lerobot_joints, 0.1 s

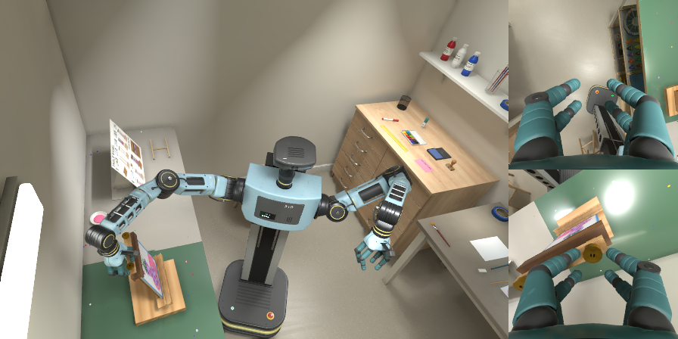R joints -44 124 32 52 126 -101 -19, 459 -531 411, -14 15 -98, 99 7 -13, 35, tips 18 -25 131, 19 26 131, -19 25 131, -19 -25 131. L joints 32 131 3 120 -46 87 -50, 340 335 552, 31 0 -95, 26 -96 9, 36, tips 19 26 131, 19 -26 131, -19 -26 131, -19 26 131. Torso joints 796. Base. Camera 1033 -101 1589, -71 -2 -70, -15 98 12
{"right_j1.pos": -44.1, "right_j2.pos": 124.0, "right_j3.pos": 31.5, "right_j4.pos": 51.8, "right_j5.pos": 125.5, "right_j6.pos": -101.3, "right_j7.pos": -19.1, "right_grip.pos": 31, "right_thumb_x.pos": 18.5, "right_thumb_y.pos": -25.3, "right_thumb_z.pos": 131.1, "right_index_x.pos": 18.6, "right_index_y.pos": 25.7, "right_index_z.pos": 131.2, "right_middle_x.pos": -18.6, "right_middle_y.pos": 25.0, "right_middle_z.pos": 131.1, "right_ring_x.pos": -18.6, "right_ring_y.pos": -25.5, "right_ring_z.pos": 131.4, "left_j1.pos": 32.4, "left_j2.pos": 130.7, "left_j3.pos": 3.4, "left_j4.pos": 119.5, "left_j5.pos": -45.8, "left_j6.pos": 86.5, "left_j7.pos": -50.3, "left_grip.pos": 32, "left_thumb_x.pos": 18.7, "left_thumb_y.pos": 26.1, "left_thumb_z.pos": 130.8, "left_index_x.pos": 18.6, "left_index_y.pos": -25.7, "left_index_z.pos": 130.5, "left_middle_x.pos": -18.6, "left_middle_y.pos": -25.7, "left_middle_z.pos": 131.5, "left_ring_x.pos": -18.6, "left_ring_y.pos": 25.6, "left_ring_z.pos": 131.3, "t1.pos": 795.7, "forward.pos": 0.0, "left.pos": 0.0, "turn_left.pos": 0.0}

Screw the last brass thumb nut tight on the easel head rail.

{"right_j1.pos": -45.7, "right_j2.pos": 122.3, "right_j3.pos": 36.4, "right_j4.pos": 52.1, "right_j5.pos": 124.0, "right_j6.pos": -100.2, "right_j7.pos": -51.6, "right_grip.pos": 31, "right_thumb_x.pos": 18.5, "right_thumb_y.pos": -25.3, "right_thumb_z.pos": 131.2, "right_index_x.pos": 18.6, "right_index_y.pos": 25.8, "right_index_z.pos": 131.2, "right_middle_x.pos": -18.6, "right_middle_y.pos": 25.3, "right_middle_z.pos": 131.1, "right_ring_x.pos": -18.6, "right_ring_y.pos": -25.1, "right_ring_z.pos": 131.1, "left_j1.pos": 32.4, "left_j2.pos": 130.7, "left_j3.pos": 3.4, "left_j4.pos": 119.6, "left_j5.pos": -45.8, "left_j6.pos": 86.5, "left_j7.pos": -50.3, "left_grip.pos": 32, "left_thumb_x.pos": 18.7, "left_thumb_y.pos": 26.3, "left_thumb_z.pos": 130.7, "left_index_x.pos": 18.6, "left_index_y.pos": -26.8, "left_index_z.pos": 130.5, "left_middle_x.pos": -18.6, "left_middle_y.pos": -25.6, "left_middle_z.pos": 131.5, "left_ring_x.pos": -18.6, "left_ring_y.pos": 25.6, "left_ring_z.pos": 131.3, "t1.pos": 795.7, "forward.pos": 0.0, "left.pos": 0.0, "turn_left.pos": 0.0}
